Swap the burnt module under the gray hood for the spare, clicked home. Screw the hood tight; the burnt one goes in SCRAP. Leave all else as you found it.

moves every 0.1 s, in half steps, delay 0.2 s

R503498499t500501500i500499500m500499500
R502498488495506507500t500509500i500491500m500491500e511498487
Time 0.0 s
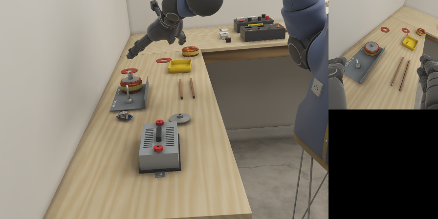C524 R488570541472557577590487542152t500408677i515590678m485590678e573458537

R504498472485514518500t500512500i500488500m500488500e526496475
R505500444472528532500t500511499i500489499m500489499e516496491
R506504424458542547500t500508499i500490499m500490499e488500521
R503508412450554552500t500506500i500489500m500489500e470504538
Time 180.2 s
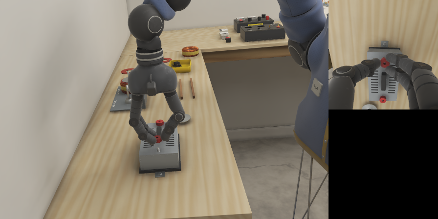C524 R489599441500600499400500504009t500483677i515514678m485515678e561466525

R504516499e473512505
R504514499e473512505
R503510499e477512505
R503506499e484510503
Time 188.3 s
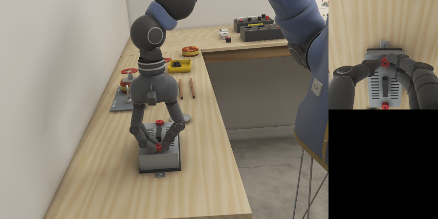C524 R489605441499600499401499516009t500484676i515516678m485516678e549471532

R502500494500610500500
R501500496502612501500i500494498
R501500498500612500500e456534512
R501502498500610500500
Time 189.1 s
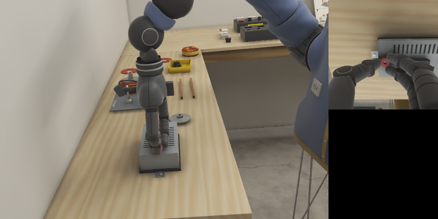C524 R488604441499600499508501600009t500484676i515516677m485515678e528485542

R504502499503604499500
R504502501500600500500e466534507
R504502501500594500500e480520503
R504502501503592499500
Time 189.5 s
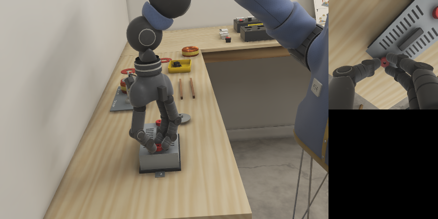C524 R487604441499600499581501559009t500484677i515515677m485515677e521492545

R504502501503598499500e475530504
R504502501500602500500
R506502502500604500500e471534509
R506504502501602498500
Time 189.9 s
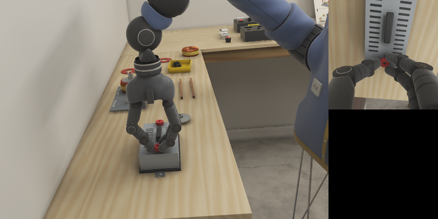C524 R487604441499600500600501503009t500483677i515515677m485514677e517496547

R508502501501600498500
R508504501501600498500e473534503
R508504501503600499500t500510496i500497499m500494498e478530501
R509502499503600499500e479530499
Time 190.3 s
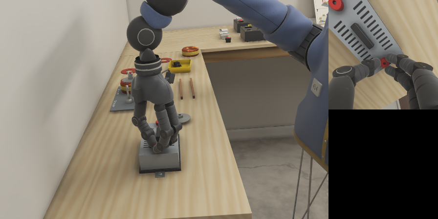C524 R487604442499600499569500428009t500483677i515514677m485514677e511503549

R509504499500602500500e478532501
R510504497500602500500e478532503
R510502497500598500500e492510497
R510502497501592498500e502498494
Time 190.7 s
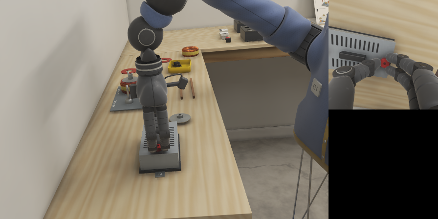C524 R488604443499600499503499400009t500484676i515515677m485515677e507508550

R510502497501588498500t500506498m500494499e499500496
R508502496500580500500t500502499i500499499m500498499e502496494
R508500496500566500500t500499500i500501500m500500499
R506496496500514500500t500497500i500502500m500501500
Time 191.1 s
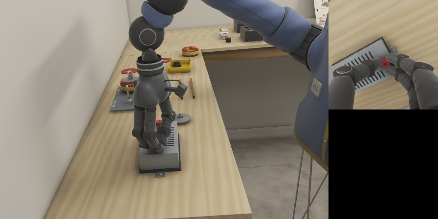C524 R488604442500600499447499415009t500485676i515516677m485516678e507508550

R503492497500458500500t500496500i500503500m500502500
R503490499500420500500t500495500i500504500m500503500
R502490501500406500500t500495500m500504500e518476496
R498494499500400500500i500503501m500504500e522474493
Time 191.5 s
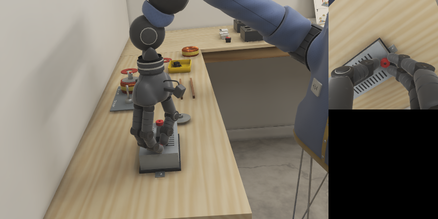C524 R489604442499600499442499419015t500481676i515519677m485519678e508507550

R499496497500398500500t500497500m500502500
R499498497500398500500e520474492
R498498499500400500500
R499496497499400502500
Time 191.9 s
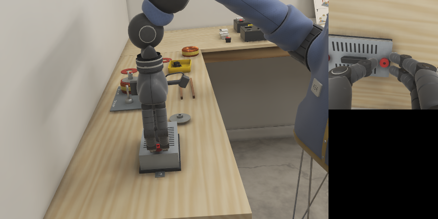C524 R488603442500600499501499400023t500477676i515522678m485523678e512502549

R499498497499396502500e525472490
R499498496500396500500
R501498496500396500500e529470485
R499498496499394502500
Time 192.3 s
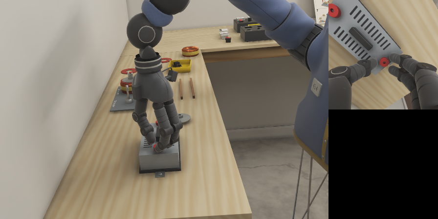C524 R488603442500600500575500434024t500476676i515522678m485523678e517495547

R501496496499394502500
R502496494500394500500e531472483
R504496495500392500500
R504498495500390500500e538470482
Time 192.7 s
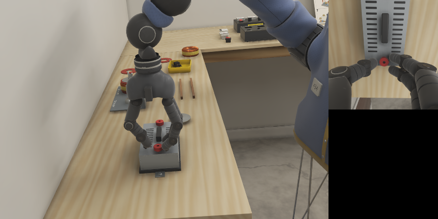C524 R487603441499600500600501504024t500476676i515522678m485523678e524489544

R503498497499390502500
R503498497499390502500
R503496497500390500500e539472480
R505496498500390500500
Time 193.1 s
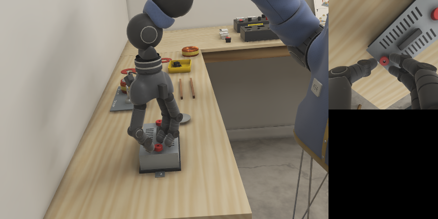C524 R488603441499600500567501575024t500476676i515522678m485523678e532482540

R505496498500390500500
R504496499500388500500e542474477
R506498500500390500500
R506498500498390499500
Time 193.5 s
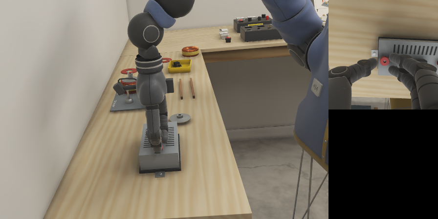C524 R488603441499600500502500600024t500476676i515522678m485523678e541475535

R504500499498388499500
R504502501499388502500e544482467
R504504501499390502500
R504504501500394500500t500504501i500494500m500495500
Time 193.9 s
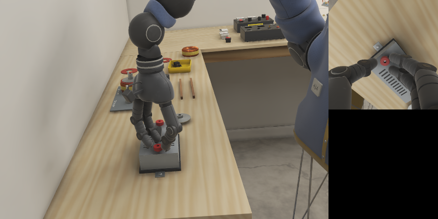C524 R489603441500600499429500571024t500476676i515522678m485523678e550471530

R502504501500408500500e503502491
R502502501500428500500t500504500i500494500m500495500e479508512
R501500503500460500500t500506500i500494500m500495500
Rt500506500i500499500m500501500
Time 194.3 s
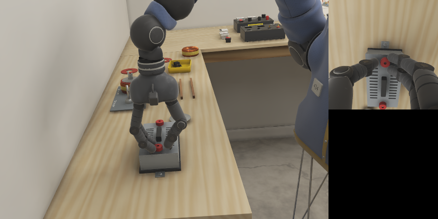C524 R489605441499600499400499496016t500479677i515517678m485519678e558468525

Rt500505500m500502500
Rt500502498i500495498m500498499
Rt500504497i500491497m500493498
Rt500508496i500488496m500490497
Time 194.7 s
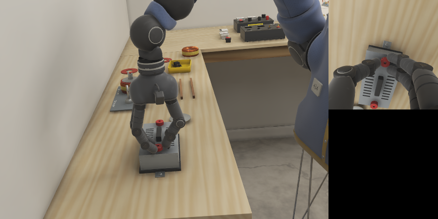C524 R489605442500600499401499485012t500484677i515517679m485518678e556468526

R503500497500518500500m500492498e467514520
R503498497500546500500m500494498e446524534
R503500497500576500500
R504500495500598500500
